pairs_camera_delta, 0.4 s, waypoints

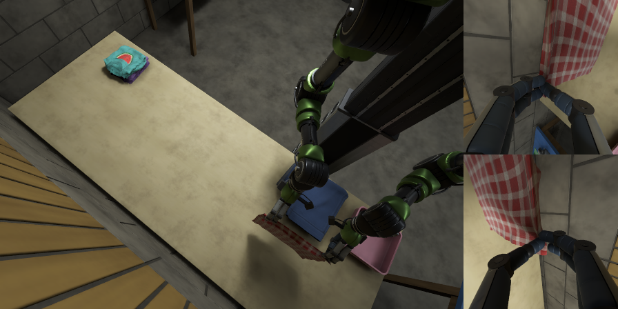R 140 216 786, -49 80 34, -30 21 -93, 0, tips 0 -3 142, 12 6 143, -12 17 147. L 325 341 756, -49 80 34, 30 -22 93, 0, tips 0 8 145, 12 -2 146, -12 -3 147. Base. Camera 1113, 8 -35 -93

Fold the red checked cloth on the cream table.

R: position x=-20 y=+23 z=-17 rotation rx=+0.2 ry=+0.0 rz=+0.1 grip=+1 thumb thumb_x=+0 thumb_y=+6 thumb_z=-3 index index_x=+0 index_y=-11 index_z=-6 middle middle_x=+0 middle_y=+0 middle_z=+0 | L: position x=-18 y=+25 z=-18 rotation rx=+0.1 ry=+0.2 rz=-0.3 thumb thumb_x=+0 thumb_y=-25 thumb_z=-15 index index_x=+0 index_y=+17 index_z=-9 middle middle_x=+0 middle_y=+19 middle_z=-10 | base forward=+0 left=+0 turn_left=+0.0
